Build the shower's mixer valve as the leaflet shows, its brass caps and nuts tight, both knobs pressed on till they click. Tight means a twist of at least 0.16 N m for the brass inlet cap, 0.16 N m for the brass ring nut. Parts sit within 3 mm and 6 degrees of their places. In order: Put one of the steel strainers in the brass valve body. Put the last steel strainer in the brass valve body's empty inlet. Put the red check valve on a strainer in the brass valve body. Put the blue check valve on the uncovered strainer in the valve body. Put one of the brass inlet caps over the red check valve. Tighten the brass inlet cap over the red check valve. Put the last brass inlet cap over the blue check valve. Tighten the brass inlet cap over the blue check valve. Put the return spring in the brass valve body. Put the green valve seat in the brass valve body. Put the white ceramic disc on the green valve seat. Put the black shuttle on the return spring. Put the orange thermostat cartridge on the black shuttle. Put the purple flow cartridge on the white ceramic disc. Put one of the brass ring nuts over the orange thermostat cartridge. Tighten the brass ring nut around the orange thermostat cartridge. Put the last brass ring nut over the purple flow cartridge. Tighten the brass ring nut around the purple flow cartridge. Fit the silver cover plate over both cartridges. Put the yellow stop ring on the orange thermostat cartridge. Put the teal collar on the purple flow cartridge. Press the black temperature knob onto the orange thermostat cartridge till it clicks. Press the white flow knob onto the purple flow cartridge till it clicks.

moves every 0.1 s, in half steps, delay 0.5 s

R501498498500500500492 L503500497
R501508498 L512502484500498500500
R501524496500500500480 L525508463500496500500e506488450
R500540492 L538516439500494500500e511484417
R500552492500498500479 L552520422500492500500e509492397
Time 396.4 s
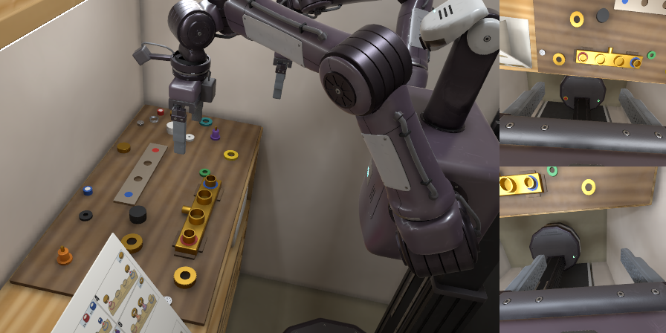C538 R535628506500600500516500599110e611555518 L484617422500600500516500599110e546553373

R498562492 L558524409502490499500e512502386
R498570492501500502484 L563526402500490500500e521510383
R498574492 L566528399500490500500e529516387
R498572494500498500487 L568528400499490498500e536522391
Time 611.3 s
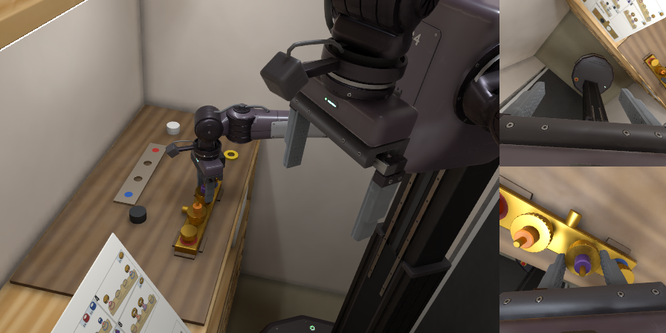C538 R492686458500600500468500595050e582624462 L529571331500600499450500587110e597501300

R500500500500608500500
R500500500500608500500
R500500500500608500500
R500500500500608500500
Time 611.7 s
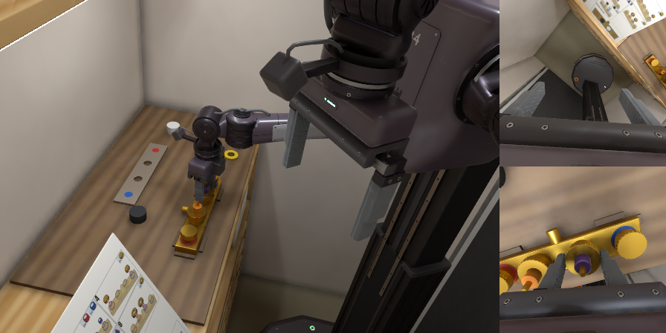C538 R492686457500600500549500587050e582624463 L529571331500600499450500587110e597501300

R500500500500608500500
R500500500499608498500
R500500500499608498500
R500500500500608500500e486502497
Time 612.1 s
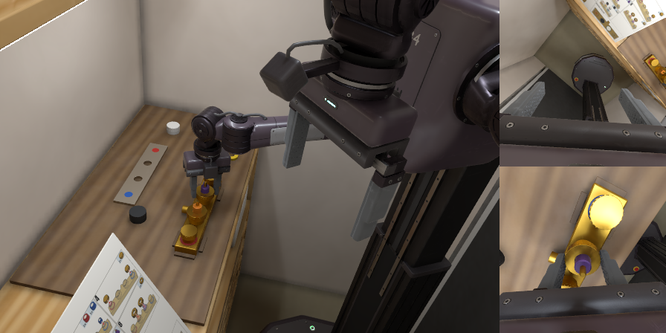C538 R492687457499600500597501523050e579625464 L529571331500600499450500587110e597501300

R500500500498600501510e499500494
R500500500498562501507
R500500500500522500500
hold
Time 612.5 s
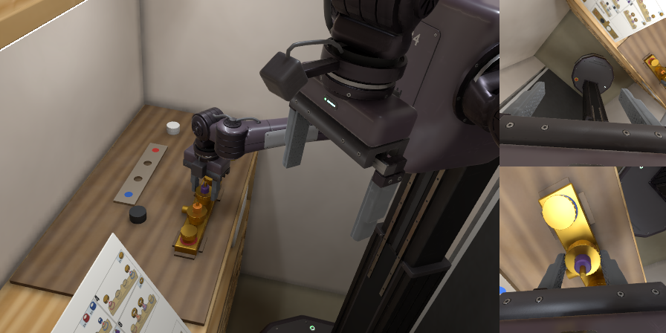C538 R492687458500600500576501435050e572626465 L529571331500600499450500587110e597501300

hold
hold
R503498501500492500500
R503498503500452500500
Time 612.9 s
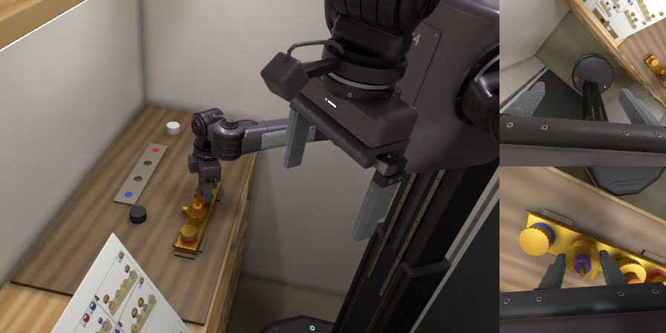C538 R492687458499600500528501404050e572626465 L529571331500600500450500587110e597501300

R503500503500412500500
R503500501498394501500
R501500502498392501500
R501500502500392500500
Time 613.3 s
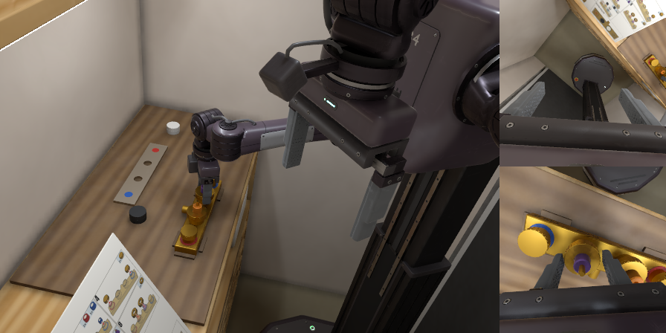C538 R492687457500600500527500404057e572626465 L529571331500600500450500587110e597501300

R503500501500392500500
R501498502500392500500
R501498502500392500500
R501498502500392500500
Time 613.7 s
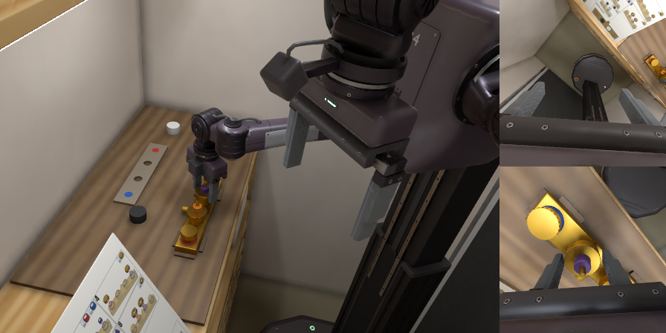C538 R492687457500600500580500440057e577625464 L529571331500600499450500587110e597501300

R503500501498392501500
R503500501498392501500
R500500500500392500500
R501500502500392500500
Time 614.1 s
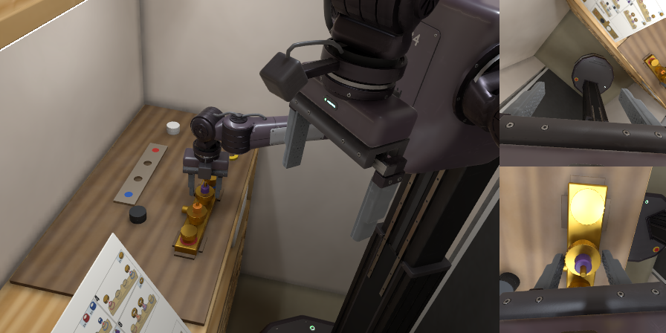C538 R492687457500600500600500509057e579625465 L529571331500600500450500587110e597501300

R501500502500392500500
R501498502500392500500
R501498502498392501500
R502500499498392501500
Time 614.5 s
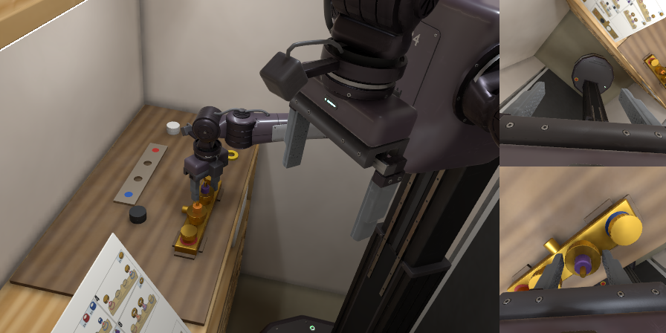C538 R492687457500600500560500580057e582624463 L529571331500600499450500587110e597501300

R502500499500392500500
R501498502500392500500
R501498502500392500500
R503500501500392500500
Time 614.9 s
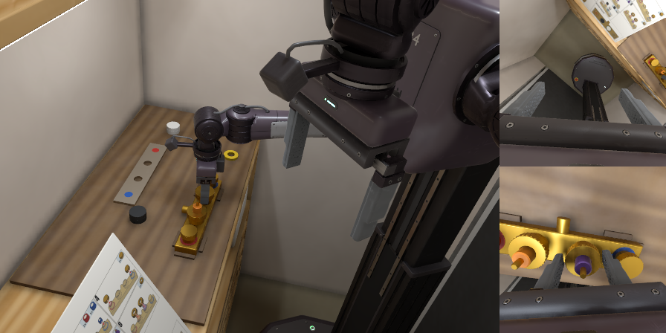C538 R492687458500600501481499598057e582624463 L529571331500600500450500587110e597501300

R503500501500392500500
R501498502500392500500e469506498
R501498502500392500500
R501500502500392500500
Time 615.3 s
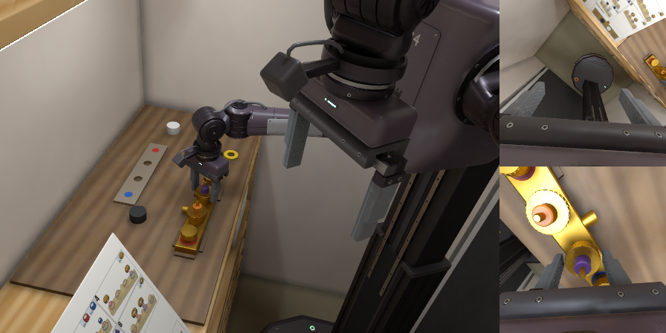C538 R492687457500600500415500552057e580625461 L529571331500600500450500587110e597501300

R503500501500392500500e484504498
R503500501500392500500e496502495
R502498499500400500482e500500496
R503498501500438500500
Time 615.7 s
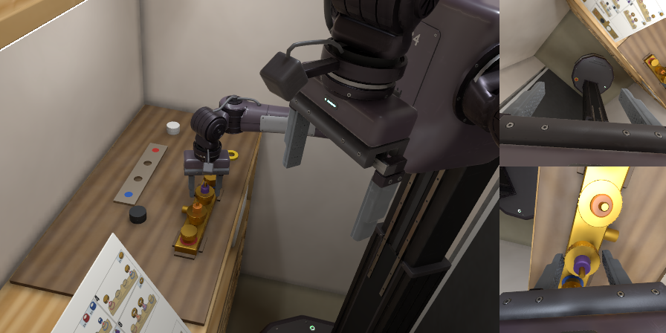C538 R492687457500600500408500462057e574626460 L529571331500600499450500587110e597501300

hold
R501500502500498500500
hold
hold
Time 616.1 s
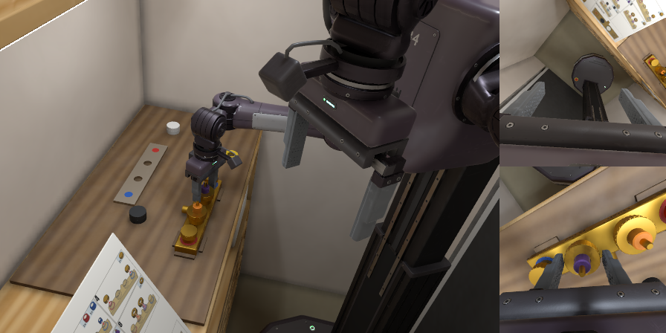C538 R492687458500600500457500410057e572626460 L529571331500600500450500587110e597501300

hold
hold
R500500500500546500500
R500500500500592500500
R500500500500608500500
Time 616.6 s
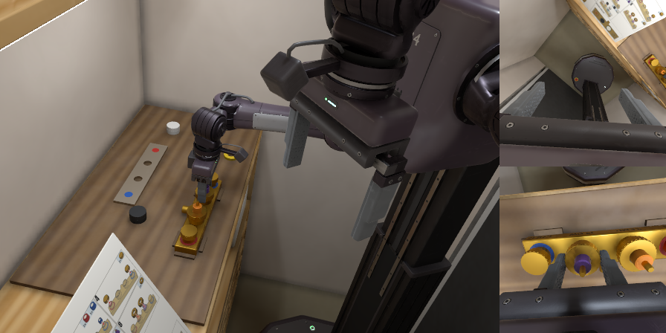C538 R492687457500600500483500402049e572626460 L529571331500600499450500587110e597501300

R500500500498610501500
R500500500498612501500
R500500500500612500500
R500500500500610500500
R500500500498610501500
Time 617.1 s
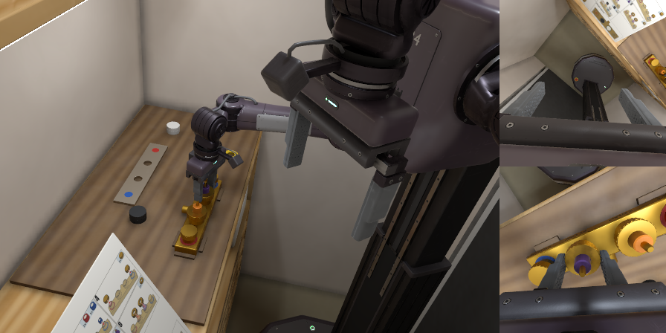C538 R492687458500600500442500418049e574626460 L529571331500600499450500587110e597501300

R500500500498610501500
R500500500500610500500
R500500500500608500500
R500500500501608502500
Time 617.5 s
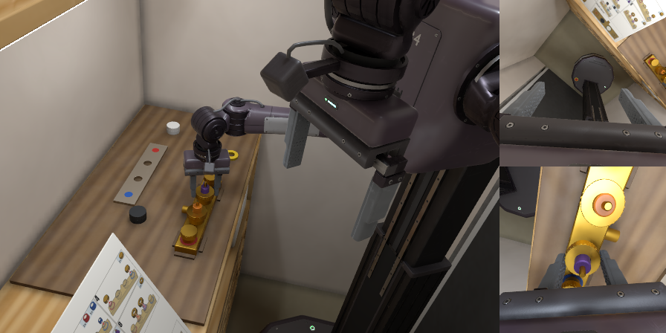C538 R492687458500600500400500499049e580625461 L529571331500600500450500587110e597501300

R500500500501610502500
R500500500501610502500
R500500500501608502500
R500500500500608500500
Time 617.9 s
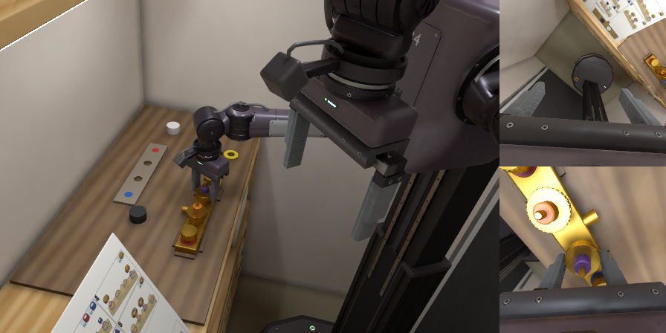C538 R492687458500600500433500574049e582624462 L529571331500600499450500587110e597501300

R500500500500610500500
R500500500500610500500
R500500500500608500500
R500500500500608500500
